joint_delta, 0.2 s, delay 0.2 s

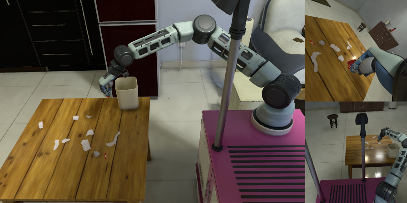R joints -47 63 69 76 -62 41 4, 334 752 768, 1 2 -100, -38 93 1, 0, tips 12 36 105, 17 42 105, 4 40 106, -11 38 102, -23 40 92. Camera -687 468 1517, 78 5 -62, 2 -100 -4

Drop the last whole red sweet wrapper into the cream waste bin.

R601508532538520509438500t502516494i500492497m500496498r500501500l499501500
